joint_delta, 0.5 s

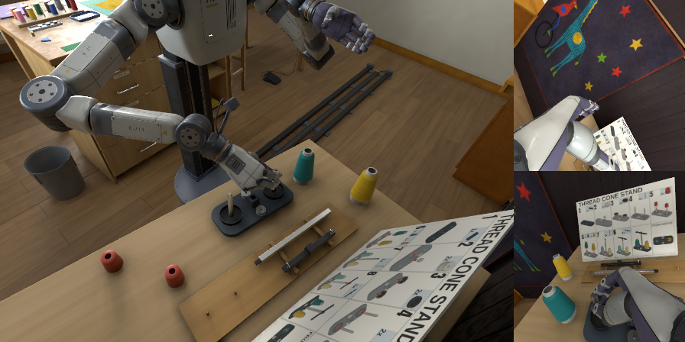R joints 28 70 -43 113 49 -29 85, 565 -261 84, 26 70 -67, 94 -34 1, 3, tips 14 37 124, 24 54 126, 6 56 125, -10 40 58, -21 40 53. L joints 46 20 -40 134 2 -85 140, 544 23 348, 62 -78 -2, -76 -61 22, 96, tips 15 12 123, 21 -106 124, 4 -106 125, -13 -107 122, -28 -104 102. Torso joints 661. Base. Camera 837 -660 601, -44 53 -73, 76 65 2

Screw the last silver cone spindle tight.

R404415600591199269788497t507540477i495479489m499481489r499502498l500501498 L501499499499499500500500 B500500500
